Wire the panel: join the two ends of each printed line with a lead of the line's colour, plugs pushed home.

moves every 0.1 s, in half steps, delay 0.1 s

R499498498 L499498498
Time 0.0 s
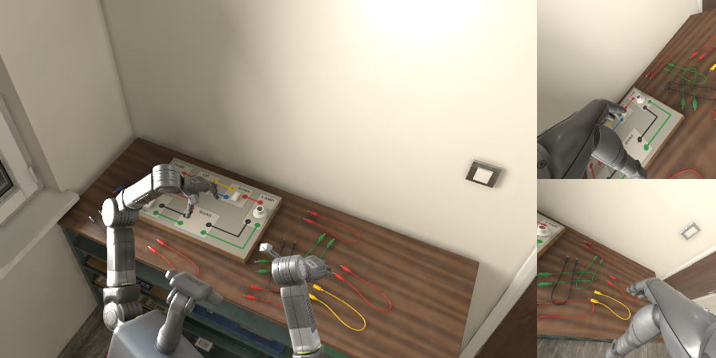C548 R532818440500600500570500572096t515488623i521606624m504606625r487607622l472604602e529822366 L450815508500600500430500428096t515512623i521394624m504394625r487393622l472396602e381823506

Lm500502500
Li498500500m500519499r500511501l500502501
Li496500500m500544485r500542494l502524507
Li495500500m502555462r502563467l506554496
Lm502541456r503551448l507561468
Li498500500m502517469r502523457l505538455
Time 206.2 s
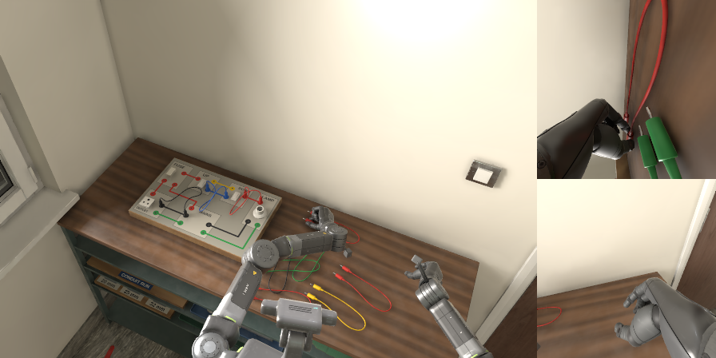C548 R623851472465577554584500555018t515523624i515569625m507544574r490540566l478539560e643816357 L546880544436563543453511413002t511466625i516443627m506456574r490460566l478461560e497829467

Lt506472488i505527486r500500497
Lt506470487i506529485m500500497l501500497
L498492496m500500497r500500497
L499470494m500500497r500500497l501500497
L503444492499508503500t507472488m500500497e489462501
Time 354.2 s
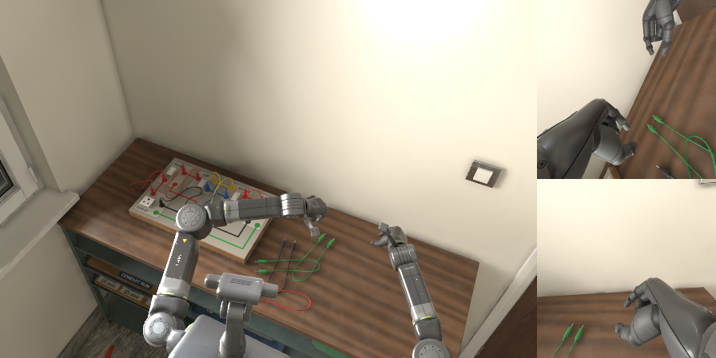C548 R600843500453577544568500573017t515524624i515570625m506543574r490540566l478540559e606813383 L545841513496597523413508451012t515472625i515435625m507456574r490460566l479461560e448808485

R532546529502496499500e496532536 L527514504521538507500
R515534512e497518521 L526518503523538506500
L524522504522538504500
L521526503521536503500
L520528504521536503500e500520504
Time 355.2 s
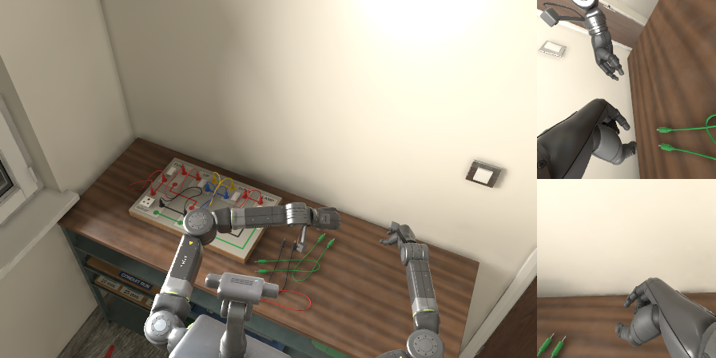C548 R606851505452577543567500575017t515524624i515570625m506543574r490540566l478540559e606817387 L557853516514583554401509513012t515472625i515435625m507456574r490460566l479461560e449819487

L505536502521538492500
L504536500521538492500
L503536501521536492500
L501538502520536490500
L499540503519536488500
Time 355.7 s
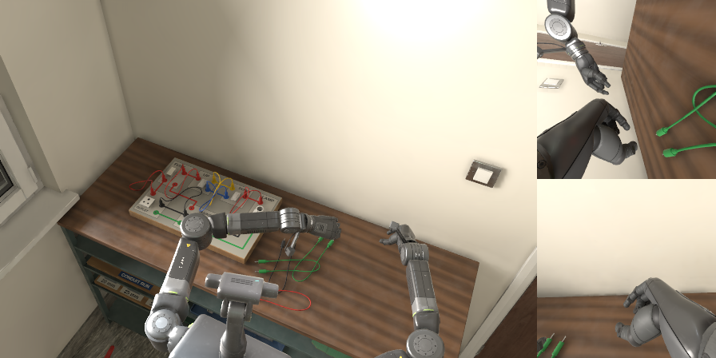C548 R606851505452577543567500575017t515524624i515570625m506543574r490540566l478540559e606817387 L560861517537571560410510543012t515472625i515435625m507456574r490460566l479461560e444829490

L498546501515528490500
L498550501508516494500e496544500
L499536498
L499516498502502499500
hold
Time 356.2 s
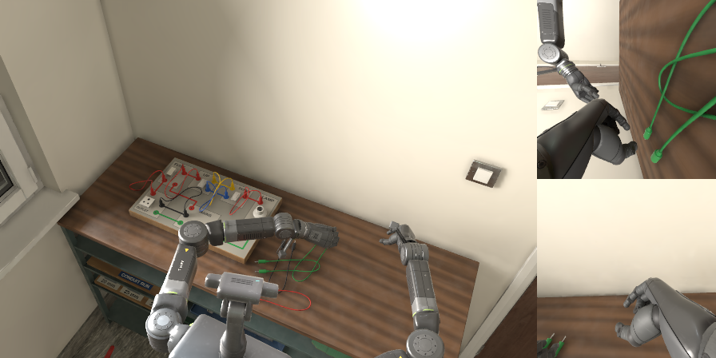C548 R606851505452577543567500574017t515524624i515570625m506543574r490540566l478540559e606817387 L561871518550564558419511558012t515472625i515435625m507456574r490460566l479461560e442838490

hold
hold
L496516497
L496532497
L496540497
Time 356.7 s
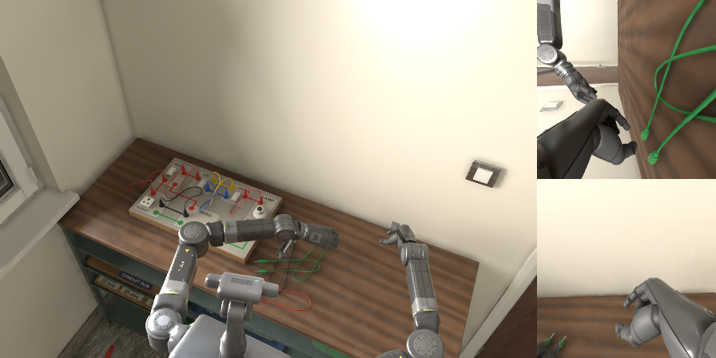C548 R606851505452577543567500574017t515524624i515570625m506543574r490540566l478540559e606817387 L561875517550564558419510558012t515472625i515435625m507456574r490460566l479461560e442839490

L499530498500502500500
L499524498
L499516498
L496508497
hold
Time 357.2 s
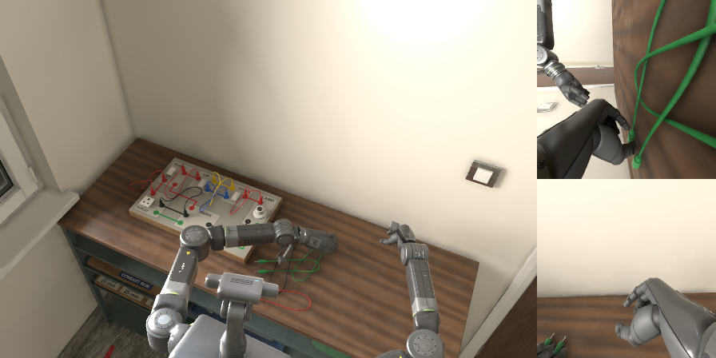C548 R606851505452577543567500575017t515524624i515570625m506543574r490540566l478540559e606817387 L561880517551564558420510559011t513472624i515435625m507456574r490460566l479461560e443843489

hold
Lt504501500
hold
Lt503494500i500505500
Lt503496500
Lt503495500i501505500
Lt503495500i501506500
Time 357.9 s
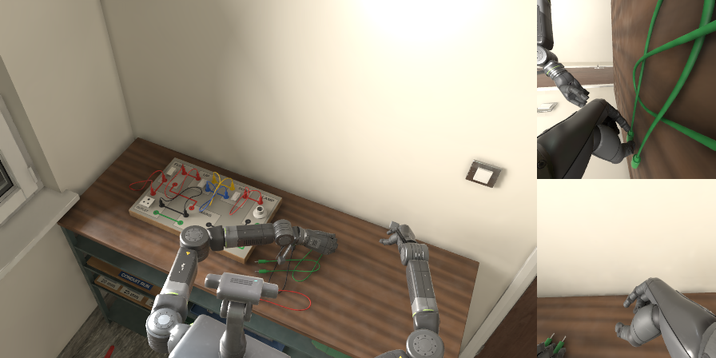C548 R606851505452577543567500575017t515524624i515570625m506543574r490540566l478540559e606817387 L561880517551564558420510559006t512469624i515439626m507456574r490460566l479461560e443843489

hold
Lt503495500i500506500
Lt503498499i500503499
Lt504488496i502512495m500500498r500500498l500500498
Lt505478492i504521490m500500497r500500497l501500497
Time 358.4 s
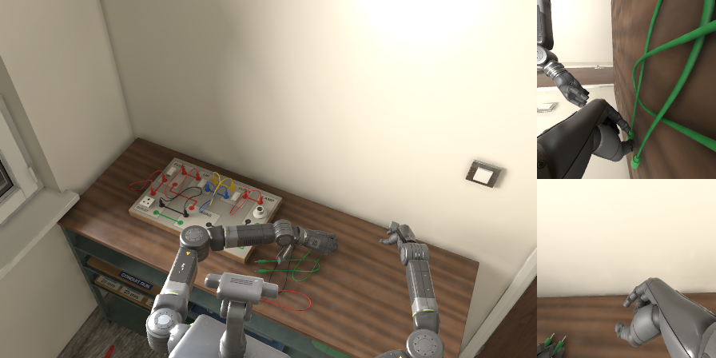C548 R606851505452577543567500575017t515524624i515570625m506543574r490540566l478540559e606817387 L561880517551564558420510559002t512467624i516443626m507456574r490459566l479461560e443843489

Lt506471488i505527486m500500497
L496490497i505526487m500500497r500500497l501499497
L496472497t505473489m500500497r500500497
L495442498504500498500m500500497l501500498e497468504
L495416498509500496500t504480493i503519492m500500497r500500497l500500498e491454504
